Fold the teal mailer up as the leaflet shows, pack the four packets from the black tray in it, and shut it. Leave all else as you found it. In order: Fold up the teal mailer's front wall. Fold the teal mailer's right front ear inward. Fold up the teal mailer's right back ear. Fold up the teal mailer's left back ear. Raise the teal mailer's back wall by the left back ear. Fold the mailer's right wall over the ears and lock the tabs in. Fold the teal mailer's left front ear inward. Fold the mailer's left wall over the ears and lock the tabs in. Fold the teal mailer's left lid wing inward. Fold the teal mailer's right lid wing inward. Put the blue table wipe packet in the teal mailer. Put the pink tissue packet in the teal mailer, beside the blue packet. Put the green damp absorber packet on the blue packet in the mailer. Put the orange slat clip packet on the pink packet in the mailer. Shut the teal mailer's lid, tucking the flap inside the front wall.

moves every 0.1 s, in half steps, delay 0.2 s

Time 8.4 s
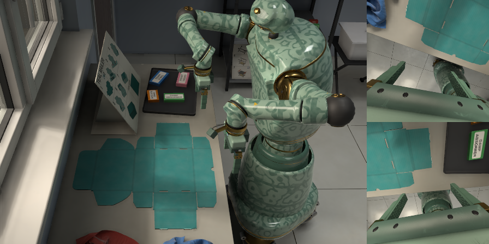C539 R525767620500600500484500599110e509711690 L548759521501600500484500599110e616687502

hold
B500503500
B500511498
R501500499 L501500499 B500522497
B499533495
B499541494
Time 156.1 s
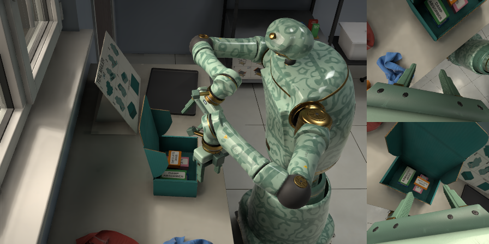C539 R513747558447585507446460574075e523708624 L528759502499600502581500559059e581719452

R482450498520478525500e516452496 L461528525521532508500
R482450498520478525503e517452495 L462528524521532508488
R483450496522476524500 L462526524519532509500
R482450498520476522500 L461528525519532509488
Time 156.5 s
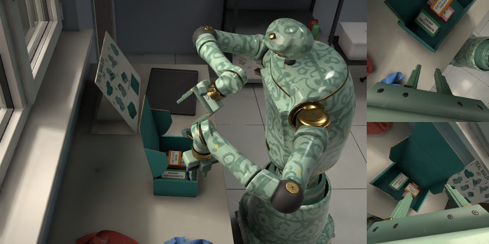C539 R508736558430571508443438555086e526698622 L519766508497598519593496536023e578726454

R477450499519478524500e505482506 L459528526521532508500e488520508
R469452499520480525500e507480510 L461528525520532507489e475532520
R443458500521482526500e495506513 L461528525518530508500e484528515
R412462502523486525503e480540513 L463534525517528506500e472542526
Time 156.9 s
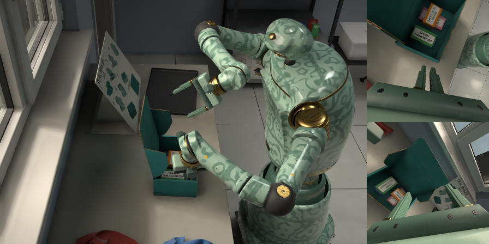C539 R504727557420560505446424537086e527693623 L512772512498595531599497516011e574732456

R395466504523490525500 L469540523510518505500
R394466505524490527500 L481548523
R395464506523488528500 L491540514
R401468507521490526500 L498532507
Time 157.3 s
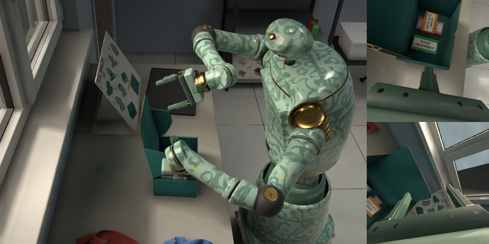C539 R488719557410544505458411518089e525699625 L505779517502591542600499497000e568740461

R416488503515492519500 L500528500
R436506501507496510500 L500526500
R466512501501498504500 L501524499
hold
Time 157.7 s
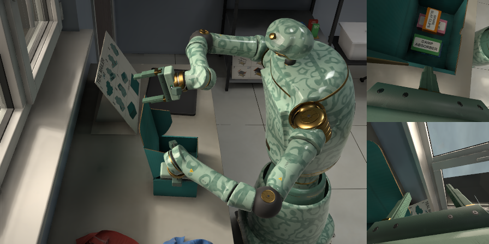C539 R467713558404527504473404501089e523705627 L504786519501590543600500496000e567743463

hold
hold
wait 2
R494502497
hold
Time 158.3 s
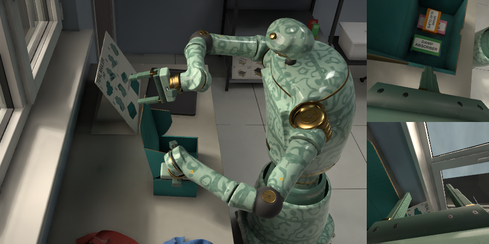C539 R464714559403526504474403501089e522706628 L504786519501590544600501496000e568744463

hold
R497500497
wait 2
R492510500501500483500
R487518501500500470500
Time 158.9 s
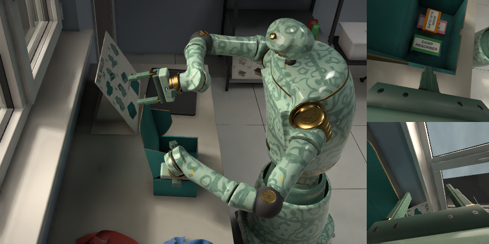C539 R464714558403526504474403501089e522707627 L504786519501590544600501496000e567744463

R492524500498500477500
R501526499e500502503
R514518498
R527508497
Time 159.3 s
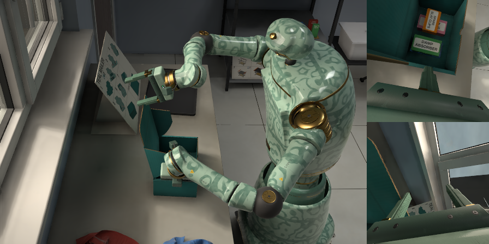C539 R462717558408538504462408502089e522707627 L504786519501590544600501496000e568744463

R533510497
R538512498500500497500
R543518496
R545526496500500494500
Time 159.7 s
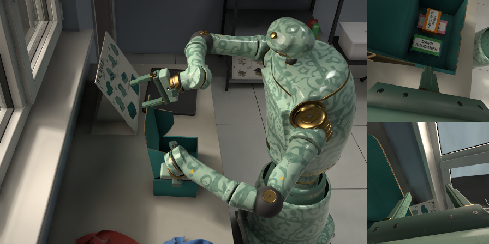C539 R466718558408538504462408502087e523706627 L504786519501590544600501497000e568743463

R545538496501498486503
R543550496500498479500
R530560497499500469500
R517558498497500464500
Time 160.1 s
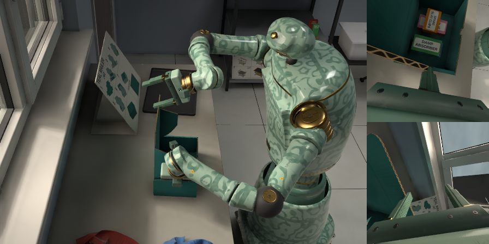C539 R478719558409541504459409501083e523705627 L504786519500590544600501497000e568743463

R509542498498500462500
R504538499498500459500
R499540499499500457500
R496542498499500457500
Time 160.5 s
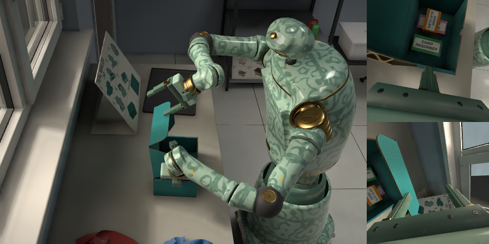C539 R483729557421561503439421502087e522707627 L504786519501590544600501497000e568743463

R494542500499500460500
R494542500499500460500
R494544500499502460500
R496544498498502459500
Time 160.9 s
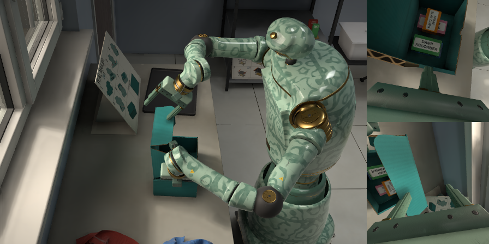C539 R483735557440580502420440503088e522709626 L504786519501590544600501497000e568743463

R497544500498500459500
R499540499499500460500
R499542499499500460500
R501540499499500463480
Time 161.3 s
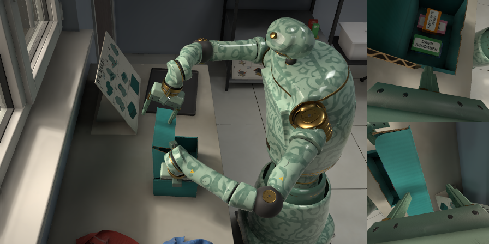C539 R483744557469595501405469504088e523713622 L504786519501590544600501497000e568743463

R510532499500500473500
R521520500502500487466
R528514499
R527512500500500500500
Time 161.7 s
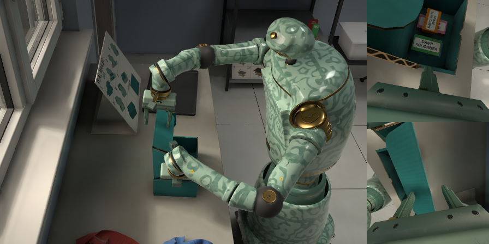C539 R484750557494600500400494504068e525715616 L504786519501590544600501497000e568743463

R517510498
hold
R499506499
hold
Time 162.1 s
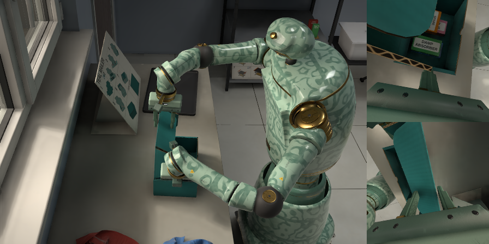C539 R490752557495600500400495503047e523716619 L504786519501590544600501497000e568743463

R501506499501500501500
R520516498502502514500
R538526498500502527500
R548538499500500530500
R547544498502500523500
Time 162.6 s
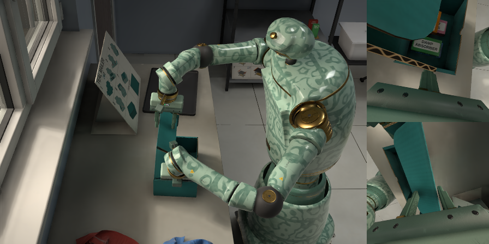C539 R491752557494600500400494504047e523716621 L504786519501590544600501497000e568743463

R541550498502500514500
R536552497501500507500
R531554499500500506496e498538504
R524552500500500508500
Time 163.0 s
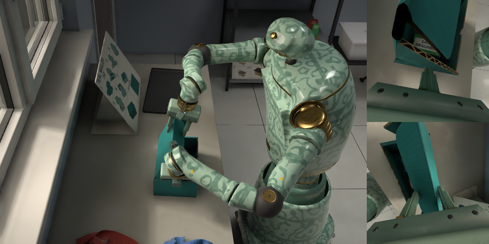C539 R501760557474597501403474504049e521720627 L504786519501590544600501497000e568743463

R518552499501500513500
R518550499501500513500
R518550499501500513500
R518548499500500508508
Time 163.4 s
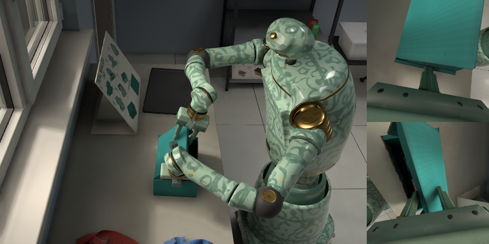C539 R507769556467594501406467503047e521726627 L504786519501590543600501497000e568744463

R518538499500500492500
R521526500500502470518
R521518500499502460500
R518518499499500460507
